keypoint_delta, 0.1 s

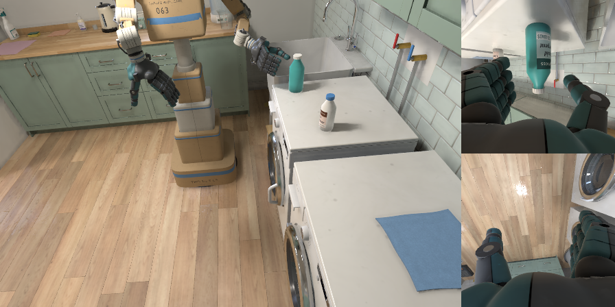R -393 606 1095, 8 100 0, 99 -8 -7, 156, tips 0 -96 181, 43 93 184, 14 93 184, -14 93 184, -43 93 184. L 207 681 1521, 77 37 -52, 56 0 83, 111, tips 0 70 180, 43 -67 184, 14 -67 184, -14 -67 184, -43 -67 184. Camera 1683, -6 66 75, 100 10 0

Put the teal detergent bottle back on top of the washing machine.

R500518500i500500500m500500500r500500500l500500500 L500519500503501503499501496t500500500i500500500m500500500r500500500l500500500
